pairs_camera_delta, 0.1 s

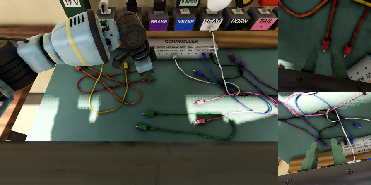R 411 -82 346, 0 20 98, -100 0 0, 27. L 42 -76 521, 31 42 85, -16 -86 48, 27. Base. Head 0 60. Camera 460, 0 -50 -87

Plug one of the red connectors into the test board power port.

R: position x=+0 y=+0 z=+0 | L: position x=+0 y=+0 z=+1 rotation rx=+0.0 ry=-0.2 rz=-0.4 | base forward=+0 left=+0 turn_left=+0.0
